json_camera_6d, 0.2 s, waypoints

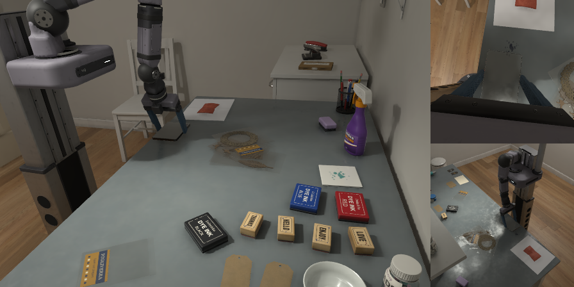R -174 -59 1207, 17 64 75, 95 8 -29, 103. Camera 530, -6 -89 -46
{"arm": {"position": [-0.174, -0.059, 1.207], "rotation": [0.243, -0.761, 0.601, 0.955, 0.078, -0.287], "gripper": 0.103}}

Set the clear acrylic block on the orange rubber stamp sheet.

{"arm": {"position": [-0.156, -0.095, 1.225], "rotation": [0.243, -0.761, 0.601, 0.955, 0.079, -0.286], "gripper": 0.088}}
